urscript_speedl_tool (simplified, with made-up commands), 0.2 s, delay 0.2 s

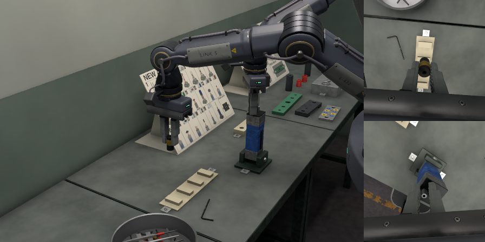R 209 521 1246, 0 100 -1, -7 1 100, 14. L -39 512 1030, 0 100 0, -83 0 55, 18. Base. Camera 721, -1 41 91, 100 2 0

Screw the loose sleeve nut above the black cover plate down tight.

right: speedl(in_tool([-0.001, -0.012, 0.001, -0.01, 0.00, -2.14]), a=5)
right: rq_move(223)
left: speedl(in_tool([0.000, 0.000, 0.000, 0.00, 0.00, 0.00]), a=5)
left: rq_move(227)
set_base([0.000, 0.000, 0.00])
